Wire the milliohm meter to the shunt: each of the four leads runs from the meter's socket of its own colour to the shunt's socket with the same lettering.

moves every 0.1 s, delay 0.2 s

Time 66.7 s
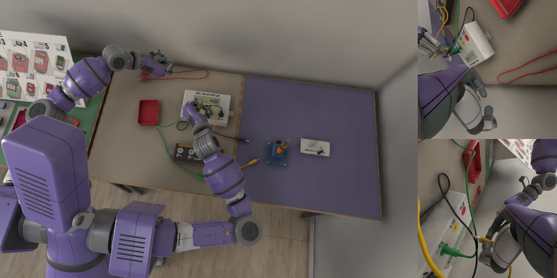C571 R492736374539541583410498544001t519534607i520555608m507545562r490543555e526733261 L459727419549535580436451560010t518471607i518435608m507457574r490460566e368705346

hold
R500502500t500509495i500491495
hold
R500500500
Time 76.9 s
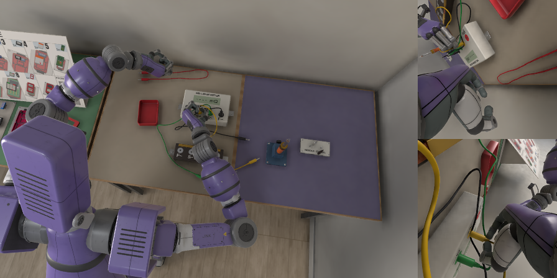C571 R491742375540533586409500542000t518535606i518556609m507544574r490540566e524738259 L458726419549535580436451560010t518471607i518435608m507457574r490460566e368705346

Rt500500499i501496497
Rt501505496i502491494m500500498r500501498
Rt501510494i503486492m500500497r500500497
R501503500t501511493i503485491m500500497
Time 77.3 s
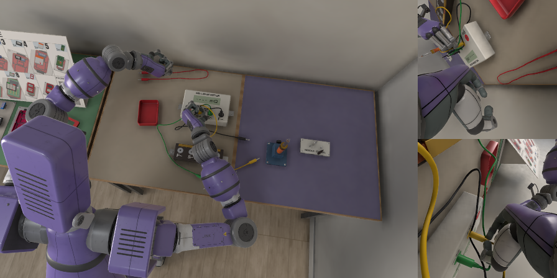C571 R491742375540533586409499542000t518537607i518556609m507544574r490540566e524738259 L459726419549535580436451560010t518471607i518435608m507457574r490460566e368705346

R501506500m500500497r500500497
R501509499m500500497r500500497
R501512499t501511494m500500497
R501514500m500500497r500500497
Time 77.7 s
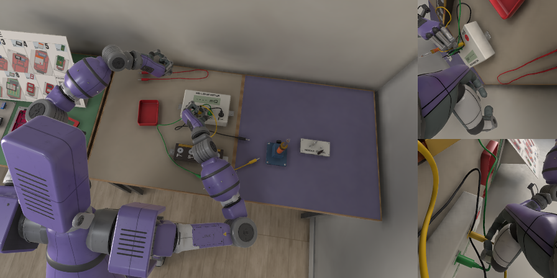C571 R491742375540532586409499542000t518538605i519554609m507544571r490540563e524738259 L458726418549535580436451560010t518471607i518435608m507457574r490460566e368705346

R501517500m500500497
R502517499m500500497r500501497
R502517499m500500497r500501497
Ri503485490m500500497
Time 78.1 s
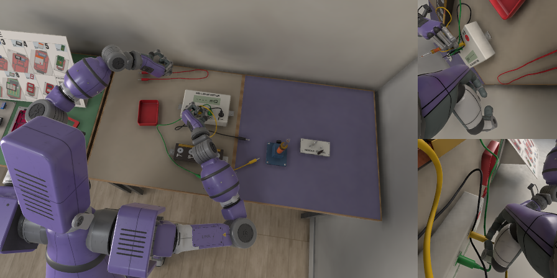C571 R490742375539531587409499542000t517539605i519554609m507544567r490540560e524739258 L458726418549535580436451560010t518471607i518435608m507457574r490460566e368705346

Rr500501498
Rm500501498r500501499
Rr500502499
hold
